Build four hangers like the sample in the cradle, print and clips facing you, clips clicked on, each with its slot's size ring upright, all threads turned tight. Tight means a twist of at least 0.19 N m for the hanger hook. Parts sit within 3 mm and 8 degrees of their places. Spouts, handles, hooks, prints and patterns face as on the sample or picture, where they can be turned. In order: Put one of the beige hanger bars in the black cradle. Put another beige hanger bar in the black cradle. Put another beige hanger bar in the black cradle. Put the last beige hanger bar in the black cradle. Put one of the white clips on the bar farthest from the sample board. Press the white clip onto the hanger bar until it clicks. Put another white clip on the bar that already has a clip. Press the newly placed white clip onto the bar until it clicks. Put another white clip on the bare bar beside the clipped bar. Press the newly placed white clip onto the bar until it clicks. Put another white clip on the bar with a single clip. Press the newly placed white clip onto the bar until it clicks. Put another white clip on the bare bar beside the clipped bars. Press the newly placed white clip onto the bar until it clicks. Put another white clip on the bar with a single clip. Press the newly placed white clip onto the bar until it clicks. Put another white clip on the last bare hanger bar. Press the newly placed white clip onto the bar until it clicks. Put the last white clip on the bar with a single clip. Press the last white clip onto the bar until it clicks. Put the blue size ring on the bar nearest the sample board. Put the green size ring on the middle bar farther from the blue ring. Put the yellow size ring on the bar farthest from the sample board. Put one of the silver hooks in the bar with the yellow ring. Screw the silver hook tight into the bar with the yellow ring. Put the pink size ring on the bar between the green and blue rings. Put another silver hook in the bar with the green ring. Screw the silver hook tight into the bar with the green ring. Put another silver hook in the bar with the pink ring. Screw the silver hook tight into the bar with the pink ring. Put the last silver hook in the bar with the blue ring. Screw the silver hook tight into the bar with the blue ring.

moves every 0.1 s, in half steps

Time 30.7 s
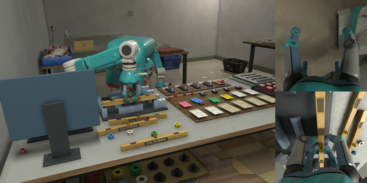C519 R485588480496600498454497411018t500485621i516500621m500516621r484500621e423559505 L541675725500600501535501406126t500573623i573500623m500427623r427500623e526575778

R500506500499500496500t500521487i462503464m501462462r536504471
R500510502i462503464m501462462r536504471
R500514502499500496500i462503464m501462462r536504471
R500514500i462503465m501461460r536504471
R500510500i462503465m501460459r536504471
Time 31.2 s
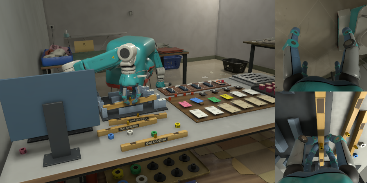C519 R485591480500600497454497411018t500485621i516500621m500516621r484500621e422561506 L541675725500600501535501406126t500573623i573500623m500427623r427500623e526575778

R502506500i463503465r536504470
Ri463503465m501461461r536504470
Ri463503465r536504470
Ri463503465m501461461r536504470
Ri463503465m501461460r536504470
R502504500i463504465m501461460r536504470
R502494500i463504465m501461460r536504470
R502484500499500504500i463504465m501461460r536504470
R502480500499502508500i462504464m501462461r536504470
